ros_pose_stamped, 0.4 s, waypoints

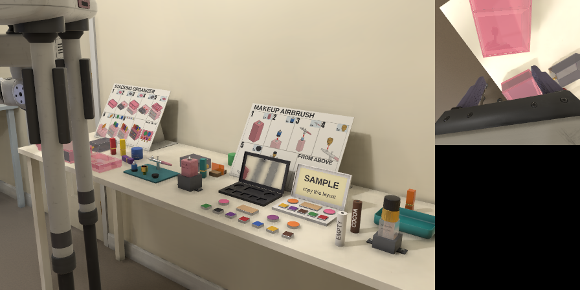R 822 156 913, 4 -13 -99, 52 -84 13, 93. Base. Camera -1147 -452 1364, 96 -8 -27, -8 -100 1
pose: {position: {x: 0.8218, y: 0.1556, z: 0.9134}, orientation: {x: 0.960, y: 0.273, z: 0.001, w: 0.070}}
gripper: {position: 0.0932}
base: {forward: 0.0000, left: 0.0000, turn_left: 0.000}

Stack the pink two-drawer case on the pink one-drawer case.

pose: {position: {x: 0.9114, y: 0.1935, z: 0.9026}, orientation: {x: 0.972, y: 0.211, z: 0.015, w: 0.100}}
gripper: {position: 0.1100}
base: {forward: 0.0000, left: -0.0002, turn_left: 0.000}
